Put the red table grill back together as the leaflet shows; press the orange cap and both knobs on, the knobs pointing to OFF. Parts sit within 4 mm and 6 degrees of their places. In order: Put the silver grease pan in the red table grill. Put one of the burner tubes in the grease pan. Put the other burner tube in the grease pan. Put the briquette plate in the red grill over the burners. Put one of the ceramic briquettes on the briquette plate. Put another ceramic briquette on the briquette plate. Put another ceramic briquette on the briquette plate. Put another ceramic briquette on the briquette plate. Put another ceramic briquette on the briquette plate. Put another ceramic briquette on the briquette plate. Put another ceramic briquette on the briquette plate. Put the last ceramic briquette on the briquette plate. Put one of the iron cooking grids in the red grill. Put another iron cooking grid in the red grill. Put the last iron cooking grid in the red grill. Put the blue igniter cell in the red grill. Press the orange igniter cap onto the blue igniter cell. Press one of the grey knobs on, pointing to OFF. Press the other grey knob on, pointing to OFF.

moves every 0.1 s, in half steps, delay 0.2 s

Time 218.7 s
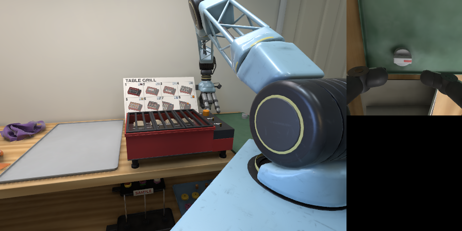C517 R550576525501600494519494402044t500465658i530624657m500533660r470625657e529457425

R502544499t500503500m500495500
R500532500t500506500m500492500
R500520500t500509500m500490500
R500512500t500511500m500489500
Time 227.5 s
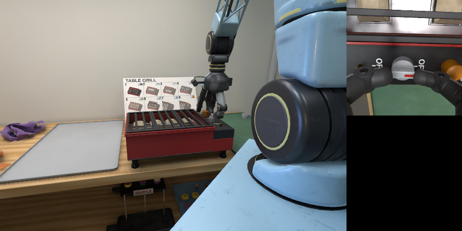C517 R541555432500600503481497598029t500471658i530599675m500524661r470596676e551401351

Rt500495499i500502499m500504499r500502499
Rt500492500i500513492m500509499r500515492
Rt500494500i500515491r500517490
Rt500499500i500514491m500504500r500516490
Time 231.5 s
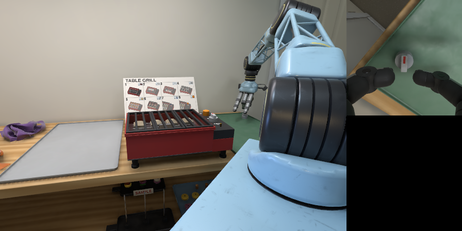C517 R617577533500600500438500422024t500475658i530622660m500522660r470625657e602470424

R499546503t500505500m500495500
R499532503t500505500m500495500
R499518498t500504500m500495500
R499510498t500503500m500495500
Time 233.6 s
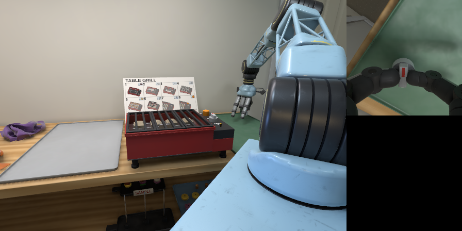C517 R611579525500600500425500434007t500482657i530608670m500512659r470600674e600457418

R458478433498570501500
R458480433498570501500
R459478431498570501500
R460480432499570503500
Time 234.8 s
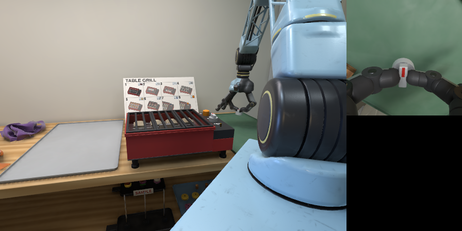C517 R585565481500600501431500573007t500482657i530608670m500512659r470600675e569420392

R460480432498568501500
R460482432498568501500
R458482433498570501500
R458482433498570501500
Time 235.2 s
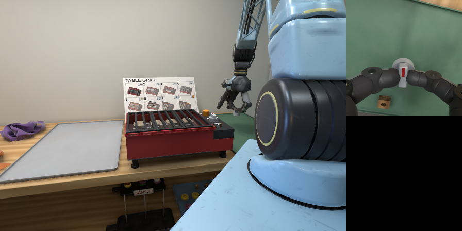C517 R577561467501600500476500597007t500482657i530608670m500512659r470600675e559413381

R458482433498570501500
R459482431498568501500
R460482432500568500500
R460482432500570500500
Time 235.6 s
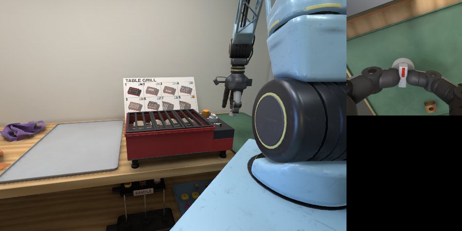C517 R568558452501600500528500596007t500482657i530608670m500512659r470600675e552407368

R458482433498570501500
R460482432498570501500
R461484434498568501500
R460486432498566501500
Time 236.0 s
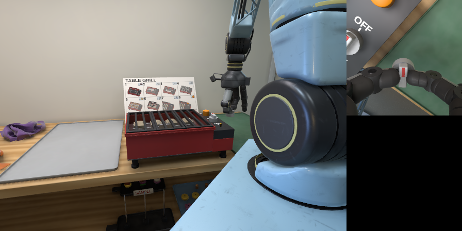C517 R561554440501600500567499574007t500482657i530608670m500512659r470600675e549403358

R456486428498558501500
R453488422498550501500
R461494434498532501500
R473502453498516501500
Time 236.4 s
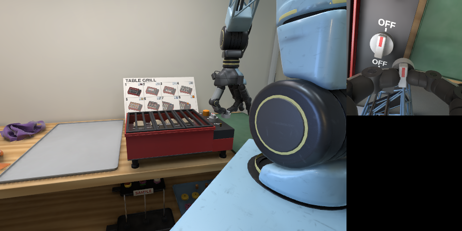C517 R551551423501600500595500531007t500482657i530608670m500512659r470600675e551399339

R485506476
R493504490
R497502499
R500502500
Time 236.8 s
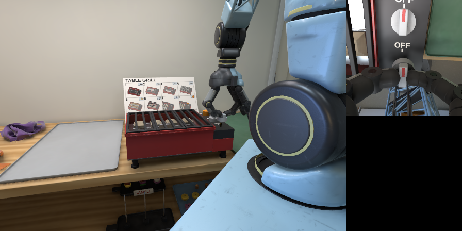C517 R546551414501600499598500520007t500482657i530608670m500512659r470599675e552398334

hold
hold
R498506501
R499512503
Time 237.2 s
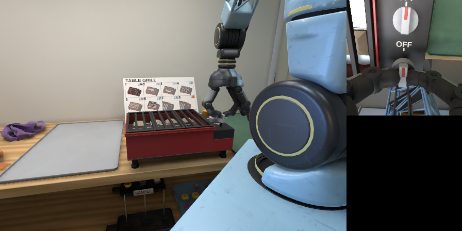C517 R546551414500600499598500520007t500482657i530608670m500512659r470599675e552398334

R501516502
R500514500503500501500
R499514498
R500512500
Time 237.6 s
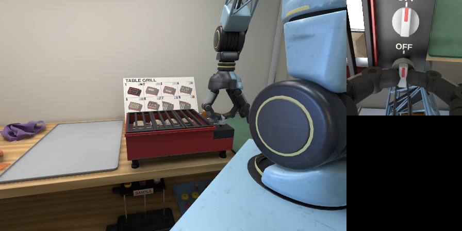C517 R545554414500600499598500520007t500482657i530608670m500512659r470599675e551399337

hold
R500502500
hold
hold
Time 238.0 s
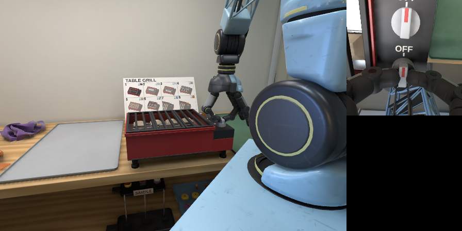C517 R545556414500600500598500520007t500482657i530608670m500512659r470599675e551399338

R500504500500500504500
R500508500500500509500
R500514500499500507500
R500518500
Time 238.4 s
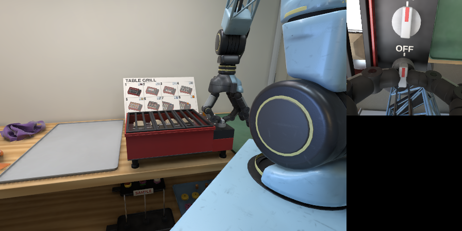C517 R545557414497600500598503520007t500482657i530608670m500512659r470599675e550399339

R500526500
R500530500
R500530500
R499526498
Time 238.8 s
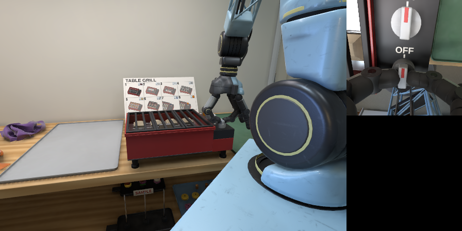C517 R545558414496600500598504520007t500482655i530608670m500512656r470599675e550399341

R499518498
R499510498
R499500498
R499492498
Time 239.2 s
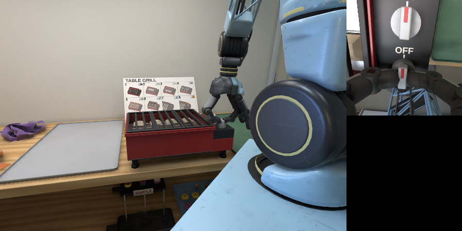C517 R545557414496600500598504520007t500482655i530608670m500512656r470599675e550399340

hold
R500496500
Rm500489494
hold
Rt500505497m500491495
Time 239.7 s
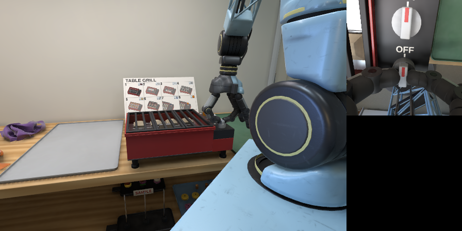C517 R545557414496600499598504520007t500482658i530608670m500512659r470599675e550399339

R500500500t500502499m500497499
Rt500499500m500501500
hold
Rt500499500m500501500
Rt500499500m500501500
Rt500497500m500503500
Rt500495499i500505496m500507500r500508495
Rt500496500i500509494m500508501r500514491
Rt500499500i500510493m500505501r500515490
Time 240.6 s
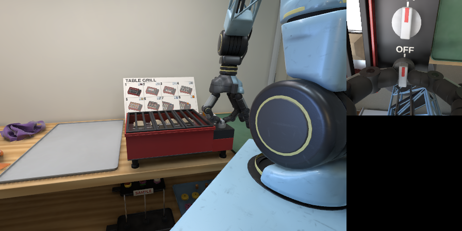C517 R545557414496600499598504520015t500478658i530609670m500517659r470601674e550399339

Ri500511491m500501500r500515489
Ri500508493r500512491
R500492500i500505496r500508493
R500482500t500499500i500505496m500502500r500504496
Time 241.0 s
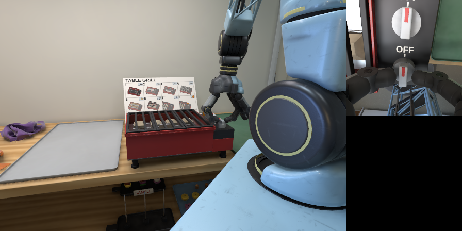C517 R545557414496600499598504520021t500477658i530619662m500520660r470618663e550399339

R501462497t500495500i500504496m500506500
R502446495t500492500m500509500r500503497
R503426488t500489500i500503497m500510500r500503497
R505414481t500488503i500503497m500511503r500503497
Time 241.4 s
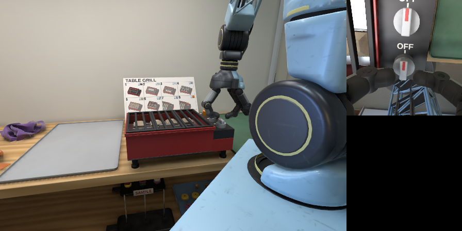C517 R545549414496600500598504520029t500473658i530621660m500526660r470619662e554398332

R504418474t500490505m500509506r500503497
R505434472m500506505r500507494
R503458477i500503497e513504449
R504474483r500508493
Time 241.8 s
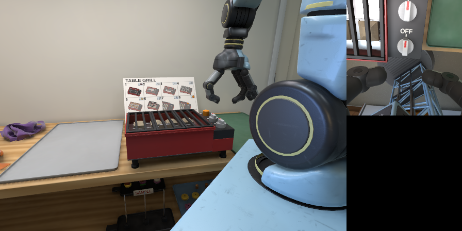C517 R546534410496600500598504520051t500462661i530620661m500537664r470617663e559398317

Ri500503497r500503497
R501496497i500503497
Ri500503497
Ri500506494
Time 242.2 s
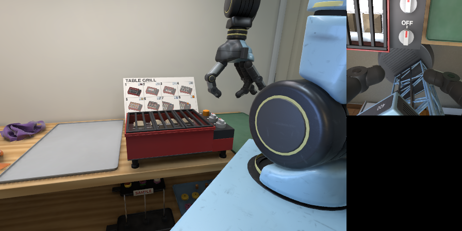C517 R547529407496600500598504520055t500460663i530619662m500538665r470625657e562399309

hold
Ri500507494
hold
hold
hold
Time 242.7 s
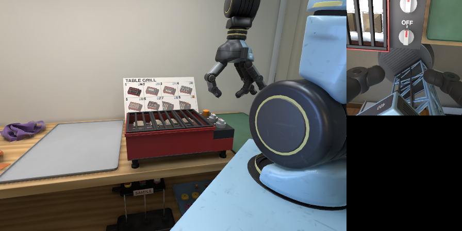C517 R547529407496600499598504520055t500460663i530621660m500538665r470625657e562399309

hold
hold
hold
hold
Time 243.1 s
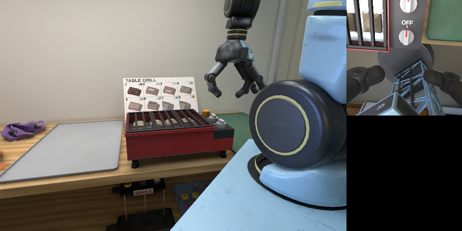C517 R547529407496600499598504520055t500460663i530625657m500538665r470625657e562399309

hold
hold
hold
hold
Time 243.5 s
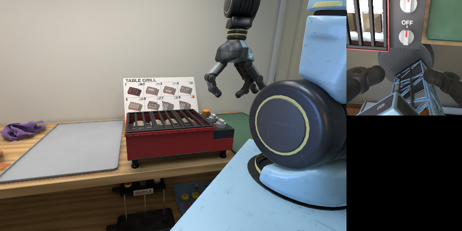C517 R547529407496600499598504520055t500460663i530625657m500538665r470625657e562399309

hold
hold
hold
hold
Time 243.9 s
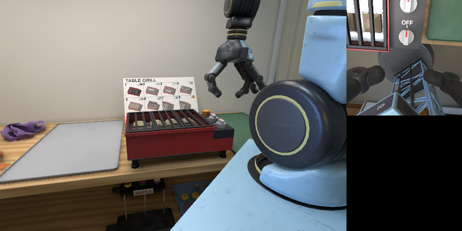C517 R547529407496600499598505520055t500460663i530625657m500538665r470625657e562399309

done
